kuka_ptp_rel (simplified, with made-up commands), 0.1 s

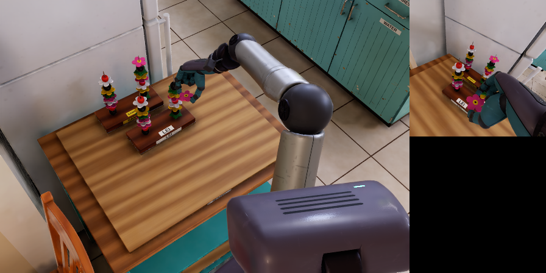R joints 41 34 21 80 36 55 -53, 601 -112 219, -8 37 -93, 95 30 3, 22, tips 15 20 124, 15 70 125, 6 44 66, -10 41 59, -21 40 54. Torso joints 664. Base. Camera -91 335 1141, 47 -35 -81, -58 -82 2

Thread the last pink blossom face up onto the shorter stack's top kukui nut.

PTP_REL {A1 -1.48, A2 1.67, A3 -0.63, A4 -4.50, A5 -1.18, A6 1.63, A7 2.57}
GRIP(7.2)
